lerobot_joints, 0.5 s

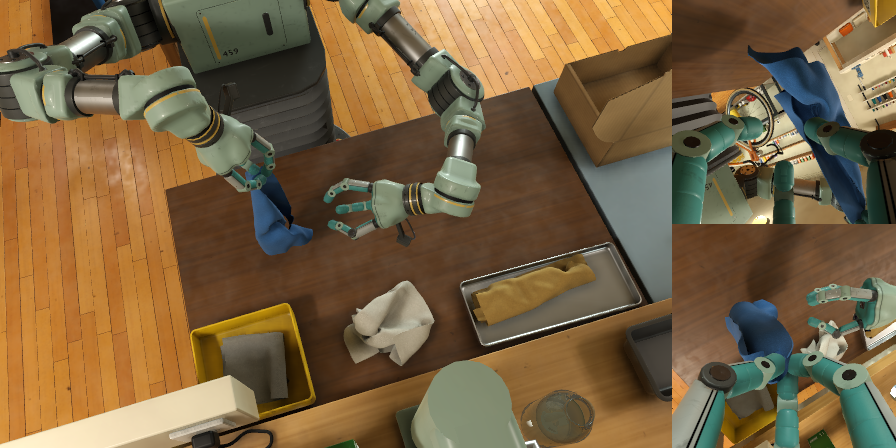R joints 125 25 -97 85 158 -99 55, 493 -40 1134, 4 32 -95, 80 56 22, 2, tips 0 -7 145, 7 7 146, -6 7 146. L joints 66 31 -49 72 161 -109 -126, 520 77 965, -33 -86 -39, 94 -35 0, 41, tips 0 28 147, 25 -14 147, -25 -14 147. Torso joints 281. Base. Camera 1003 17 1953, -42 5 -91, 27 96 -7
{"right_j1.pos": 124.6, "right_j2.pos": 24.5, "right_j3.pos": -97.3, "right_j4.pos": 85.3, "right_j5.pos": 158.0, "right_j6.pos": -99.1, "right_j7.pos": 55.1, "right_grip.pos": 1, "right_thumb_x.pos": 0.0, "right_thumb_y.pos": -6.8, "right_thumb_z.pos": 145.2, "right_index_x.pos": 7.1, "right_index_y.pos": 7.0, "right_index_z.pos": 145.9, "right_middle_x.pos": -6.4, "right_middle_y.pos": 7.5, "right_middle_z.pos": 145.6, "left_j1.pos": 65.5, "left_j2.pos": 31.4, "left_j3.pos": -49.3, "left_j4.pos": 72.4, "left_j5.pos": 161.3, "left_j6.pos": -108.8, "left_j7.pos": -126.1, "left_grip.pos": 29, "left_thumb_x.pos": 0.0, "left_thumb_y.pos": 28.0, "left_thumb_z.pos": 146.7, "left_index_x.pos": 24.6, "left_index_y.pos": -14.3, "left_index_z.pos": 146.9, "left_middle_x.pos": -24.7, "left_middle_y.pos": -14.2, "left_middle_z.pos": 146.9, "t1.pos": 280.8, "forward.pos": 0.0, "left.pos": 0.0, "turn_left.pos": 0.0}

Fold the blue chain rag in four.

{"right_j1.pos": 126.3, "right_j2.pos": 27.0, "right_j3.pos": -101.5, "right_j4.pos": 86.4, "right_j5.pos": 161.0, "right_j6.pos": -97.2, "right_j7.pos": 65.3, "right_grip.pos": 0, "right_thumb_x.pos": 0.0, "right_thumb_y.pos": 4.4, "right_thumb_z.pos": 138.7, "right_index_x.pos": 2.4, "right_index_y.pos": 1.2, "right_index_z.pos": 142.6, "right_middle_x.pos": -2.6, "right_middle_y.pos": 1.6, "right_middle_z.pos": 142.6, "left_j1.pos": 70.1, "left_j2.pos": 27.4, "left_j3.pos": -52.7, "left_j4.pos": 67.8, "left_j5.pos": 161.4, "left_j6.pos": -113.8, "left_j7.pos": -124.6, "left_grip.pos": 28, "left_thumb_x.pos": 0.0, "left_thumb_y.pos": 28.7, "left_thumb_z.pos": 146.5, "left_index_x.pos": 24.8, "left_index_y.pos": -14.2, "left_index_z.pos": 146.5, "left_middle_x.pos": -24.9, "left_middle_y.pos": -14.0, "left_middle_z.pos": 146.7, "t1.pos": 280.8, "forward.pos": 0.0, "left.pos": -0.1, "turn_left.pos": 0.0}
